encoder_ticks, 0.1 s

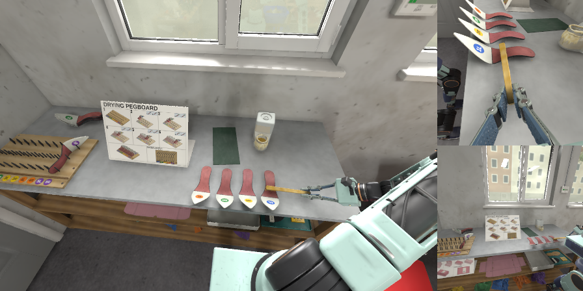R joints 55 65 2 93 41 65 -2, 393 -201 34, 23 74 -63, 95 -4 30, 13. Torso joints 403. Base. Head 6 49. Camera -3 143 757, 66 7 -75, 10 -99 0
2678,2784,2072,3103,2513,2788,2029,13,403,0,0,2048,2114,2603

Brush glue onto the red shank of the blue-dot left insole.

2681,2779,2063,3122,2507,2780,2024,9,403,0,0,2048,2112,2602
